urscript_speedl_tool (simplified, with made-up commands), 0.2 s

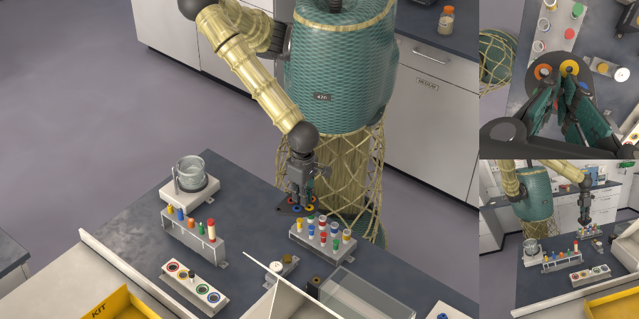R 120 1367 1352, 0 100 0, -64 0 -76, 8. Base. Camera 1556, -3 67 74, 100 5 0

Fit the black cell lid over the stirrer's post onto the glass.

speedl(in_tool([-0.245, 0.021, -0.019, -0.02, 0.02, -0.28]), a=5)
rq_move(255)
set_base([0.000, 0.000, 0.00])
